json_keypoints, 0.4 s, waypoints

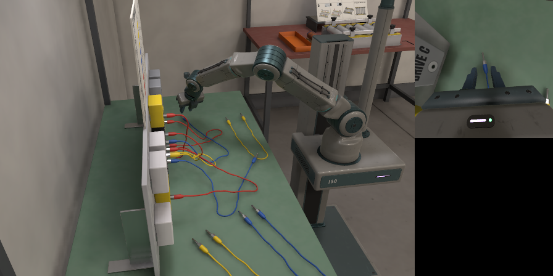R -299 -574 71, -54 -19 -82, -33 94 0, 32. Base. Camera 1192 -649 821, -85 10 -52, 13 99 -2
{"arm": {"points": [-234.6, -550.7, 169.7, -290.4, -598.4, 71.3, -307.6, -549.8, 71.1]}, "base": [0.0, 0.0, 0.000]}

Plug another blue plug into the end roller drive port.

{"arm": {"points": [-261.7, -550.9, 119.1, -312.8, -603.5, 20.6, -334.5, -556.7, 20.5]}}
